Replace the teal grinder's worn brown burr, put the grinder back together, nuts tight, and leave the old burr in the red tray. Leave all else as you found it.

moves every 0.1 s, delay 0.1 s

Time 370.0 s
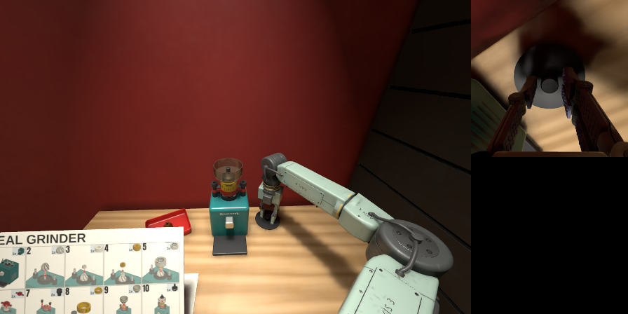C528 R531635374500600500588499453028e575575295

hold
R500500500
hold
R500498500500500500493
R500490500500500500504
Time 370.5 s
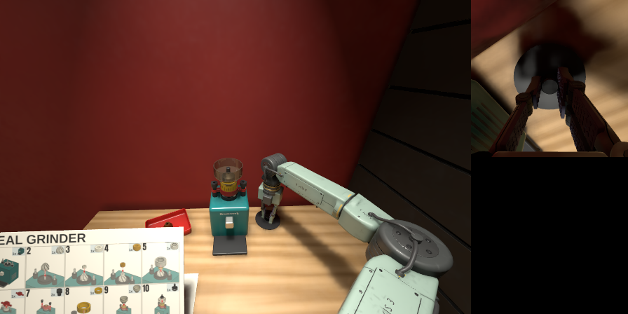C528 R531635374500600500588500453022e575575295

R500478500
R500464500
R500452500
R500445500e494477501
R500442500
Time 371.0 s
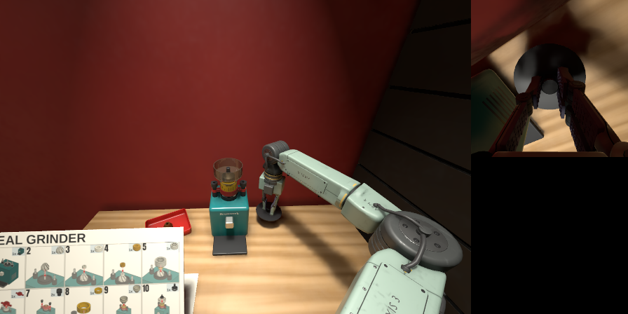C528 R531617374500600500588500453022e573566295

R500439500
R499439500
R499439500
R497440500
R489442500
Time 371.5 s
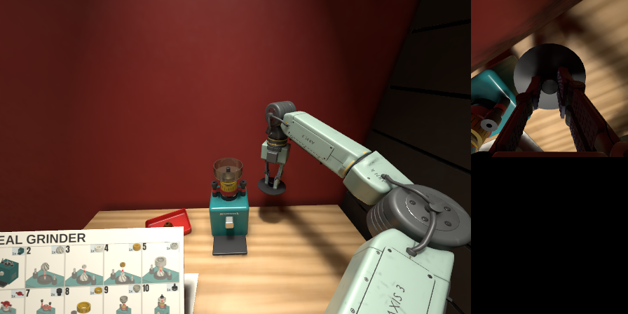C528 R531584374500600500588500453022e566549296

R478446499
R464458497
R453470496500500500500
R444480496
R443488496
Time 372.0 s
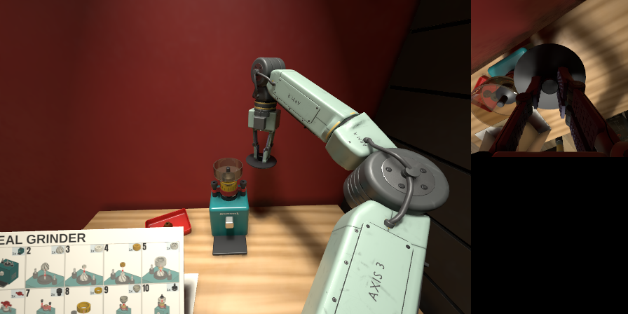C528 R513561372500600500588500453022e552538302

R449493496
R460496497
R474504498
R488511499
R496510500
